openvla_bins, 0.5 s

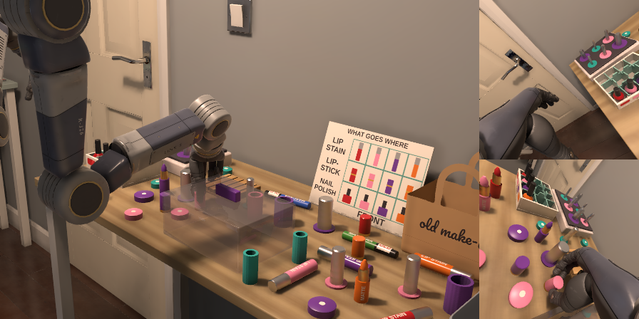R -89 75 1290, -1 94 34, -11 -34 94, 24, tips 15 28 124, 24 67 125, 7 66 125, -10 40 66, -21 39 60. L -499 -176 1520, -2 94 33, -70 22 -68, 96, tips 15 12 123, 21 -106 124, 4 -106 125, -13 -107 122, -28 -104 102. Base. Camera 539, 2 -94 -33

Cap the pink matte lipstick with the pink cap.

128 117 124 128 128 128 9 128 131 128 128 123 128 127 126 128 128 128 129 129 128 128 128 128 128 128 128 128 255 128 128 128 128 128 128 128 128 128 128 128 128 128 128 128 128 128 128
